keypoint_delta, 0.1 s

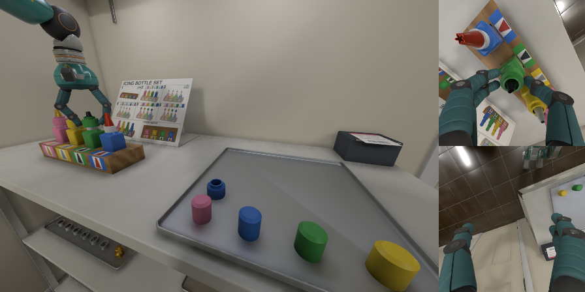R 429 -162 -66, 1 100 0, -78 0 63, 126, tips 0 -75 146, 12 74 147, -12 74 147. L -387 77 439, 1 100 0, -89 1 -46, 39, tips 0 29 145, 12 -27 146, -12 -28 146. Base. Head 39 20. Camera 206, 0 34 94, 100 0 0

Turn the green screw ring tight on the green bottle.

R500500500i500500500m500500500 L500500499514500494486500510t500496500i500504500m500504500 B500500500
